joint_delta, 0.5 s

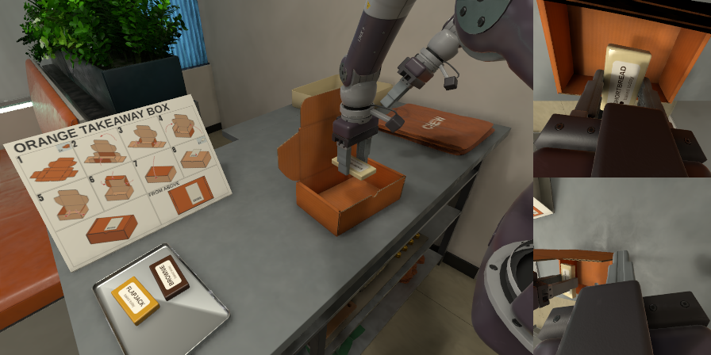R joints 24 47 5 93 64 40 -83, 566 -277 204, 43 44 -79, 20 -90 -39, 0. L joints -29 60 -4 88 6 35 23, 480 -56 127, 0 -6 -100, -3 -100 6, 49. Torso joints 781. Base. Camera 90 427 498, 71 -43 -56, -55 -83 -7

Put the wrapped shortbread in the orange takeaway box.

R498500500500500500501500 L435644483318495549585496 B500500500
